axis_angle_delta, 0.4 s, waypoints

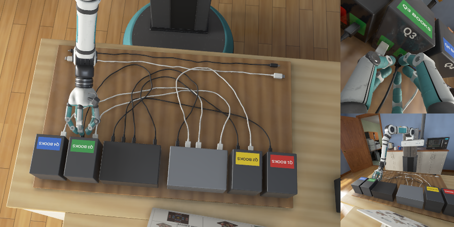R 710 -292 59, 87 0 -50, -16 -95 -27, 23, tips 0 -19 146, 17 -6 146, 11 15 145, -12 16 145, -19 -6 145. Base. Camera 1075 31 1412, -31 -2 -95, -7 100 0

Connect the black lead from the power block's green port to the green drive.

position: 0.6 0.0 0.0; rotation: -0.19 0.98 -0.02 0.1; gripper: 0.0; thumb: 0.0 1.2 -0.6; index: -1.6 0.5 -0.9; middle: -1.0 -1.4 -0.9; ring: 1.0 -1.3 -0.9; little: 1.6 0.5 -0.9
base: 0.0 0.0 0.0
